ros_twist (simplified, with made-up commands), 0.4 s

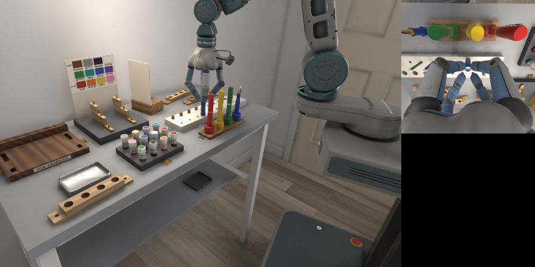R 562 111 101, 0 0 -100, 86 52 0, 23, tips 0 -21 157, 21 0 157, 0 21 157, -21 0 158. Base. Camera 173 850 408, 41 -77 -48, -87 -49 4

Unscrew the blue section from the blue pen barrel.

twist: {linear: {x: -0.039, y: -0.026, z: 0.108}, angular: {x: 0.10, y: 0.00, z: -1.18}}
gripper: {position: 0.023}
thumb: {thumb_x: 0.000, thumb_y: 0.000, thumb_z: 0.000}
index: {index_x: 0.000, index_y: 0.000, index_z: 0.000}
middle: {middle_x: 0.000, middle_y: 0.000, middle_z: 0.000}
ring: {ring_x: 0.000, ring_y: 0.000, ring_z: 0.000}
cmd_vel: {linear: {x: 0.000, y: 0.000}, angular: {z: 0.000}}
